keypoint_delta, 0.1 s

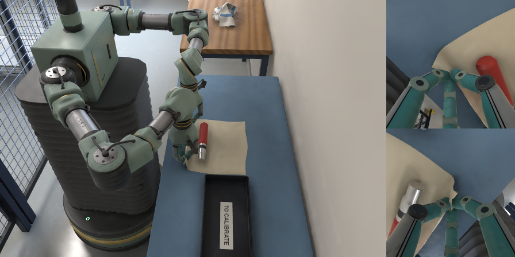R -45 829 726, 0 100 0, -99 0 11, 1, tips 0 -6 147, 8 6 147, -7 7 147. L -28 830 906, 0 100 0, 99 0 -10, 0, tips 0 8 148, 5 -5 148, -6 -5 148. Base. Camera 1661, -1 69 72, 100 2 0

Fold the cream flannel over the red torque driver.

R519481498507500499481499502t500519488i478486484m521484484 L517482498518500499478499503t500480488i477515482m524515482 B500500500
